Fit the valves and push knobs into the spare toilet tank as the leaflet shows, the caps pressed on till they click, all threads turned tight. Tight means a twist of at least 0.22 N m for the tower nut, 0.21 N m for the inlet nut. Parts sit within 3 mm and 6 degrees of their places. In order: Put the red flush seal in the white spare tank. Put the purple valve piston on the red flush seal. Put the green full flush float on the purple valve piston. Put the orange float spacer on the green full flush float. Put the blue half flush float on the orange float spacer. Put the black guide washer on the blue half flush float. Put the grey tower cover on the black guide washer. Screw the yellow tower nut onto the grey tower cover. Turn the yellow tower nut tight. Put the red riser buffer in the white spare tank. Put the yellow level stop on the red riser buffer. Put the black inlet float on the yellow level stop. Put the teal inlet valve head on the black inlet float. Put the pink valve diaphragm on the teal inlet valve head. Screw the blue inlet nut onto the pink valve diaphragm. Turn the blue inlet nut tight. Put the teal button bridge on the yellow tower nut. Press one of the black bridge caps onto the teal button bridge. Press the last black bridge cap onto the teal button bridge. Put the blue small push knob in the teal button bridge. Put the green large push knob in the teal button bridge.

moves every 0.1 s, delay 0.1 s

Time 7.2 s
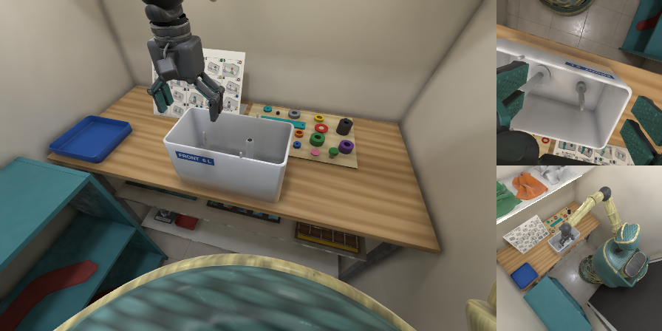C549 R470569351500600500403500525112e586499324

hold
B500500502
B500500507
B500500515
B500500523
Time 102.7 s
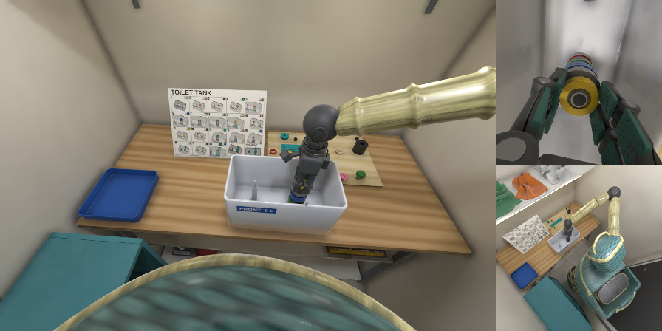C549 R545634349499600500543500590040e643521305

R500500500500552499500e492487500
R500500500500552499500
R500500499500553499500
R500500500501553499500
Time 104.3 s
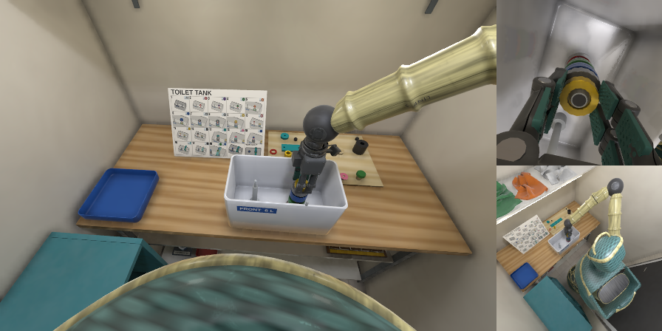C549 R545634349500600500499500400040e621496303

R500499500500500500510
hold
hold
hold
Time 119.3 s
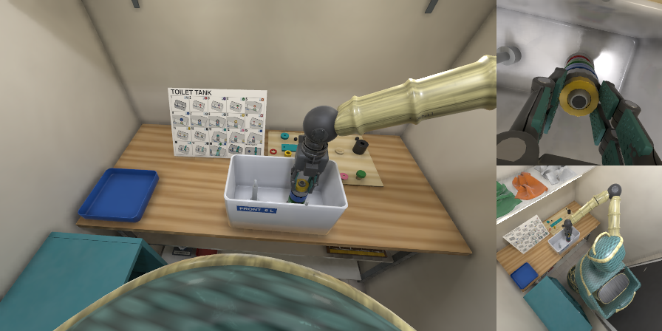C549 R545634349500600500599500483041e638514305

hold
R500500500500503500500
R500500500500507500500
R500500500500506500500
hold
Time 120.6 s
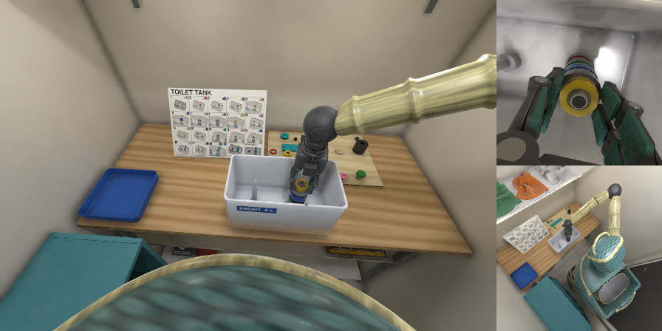C549 R545635349499600500596501473054e637513304

hold
R499497500
R499487500
R499475501500499500500
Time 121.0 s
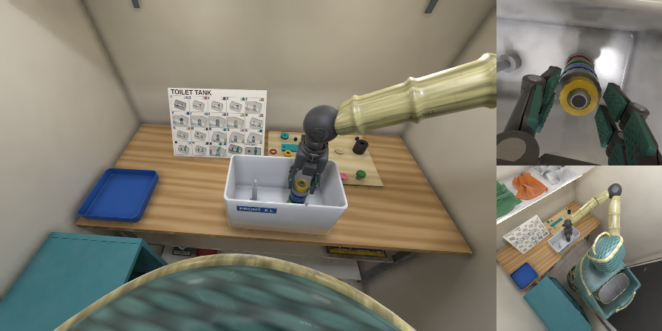C549 R545632349499600500596501473054e637512303

R499469506500493500500
R498470514500486500488
R496479523500482500500
R494487530500481500500
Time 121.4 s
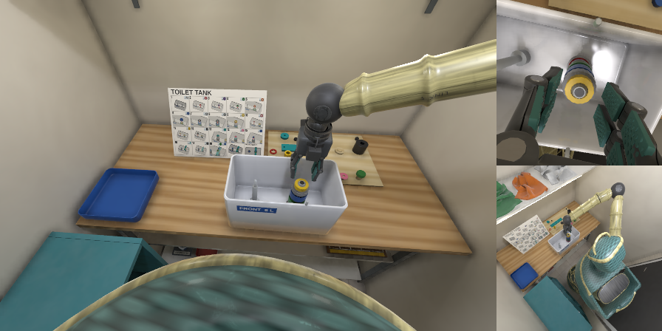C549 R544621353499600501599501486043e638509300

R493494533500481499500
R493498534500481499500
R493500534500482500500
R494501534500482500500
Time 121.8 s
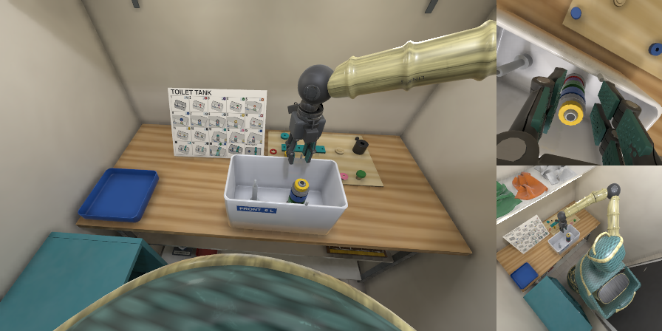C549 R541619369500600500598500518042e634514308

R494503534500481500500
R494504534501481500500
R494507533501482500500
R493509532501482500500
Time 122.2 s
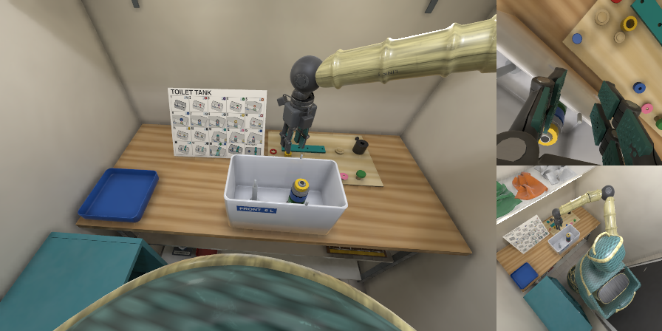C549 R538620384500600499589500545042e629521317

R494511532500482500500
R494514531500481500500
R494517530501481500500
R494518528501481500500
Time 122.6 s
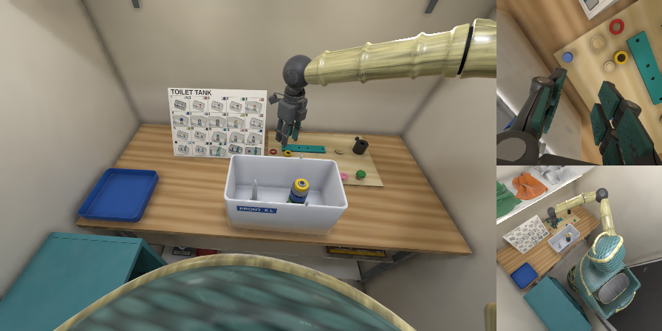C549 R536626397500600499573501568042e623530325

R495519527501482500500
R495521527501482500500
R495522527501482500500
R495522526501481500500
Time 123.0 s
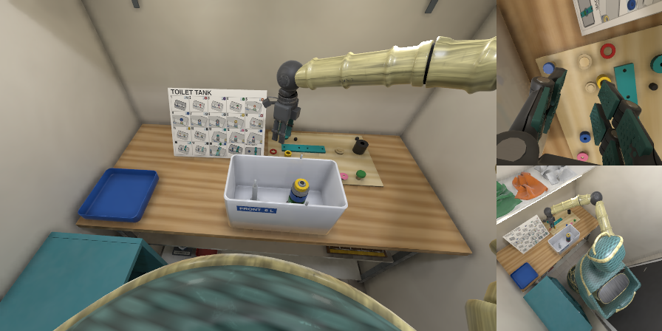C549 R534634408500600499555501584042e619537331

R495522525501481500500
R496524524500482500500
R496526521500482500500
R496529518501482500500
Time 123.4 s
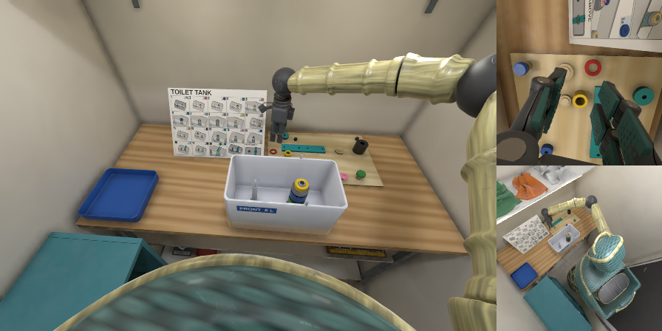C549 R532644419500600499530501595042e613547337

R497532514501485500500
R498533510501489499500
R499529505501494500500
R499523501501498500500
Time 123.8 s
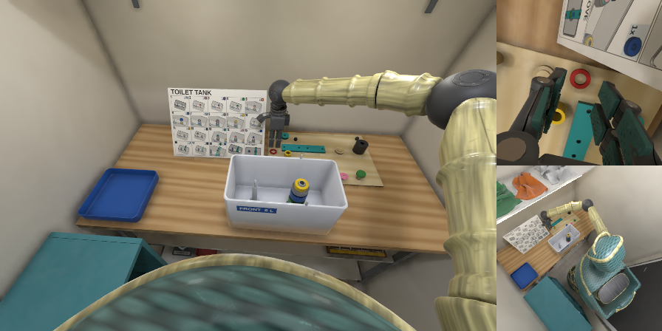C549 R531659424500600499509501600042e608560342

R500512500
hold
hold
hold
R501507499
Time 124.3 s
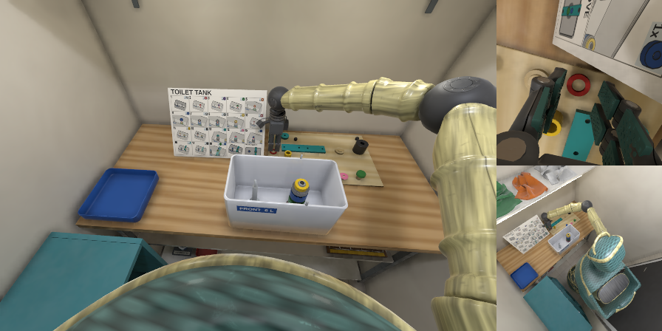C549 R531662425500600500509500600042e608561343

R501515499
R500518499
R500516500
R500511500
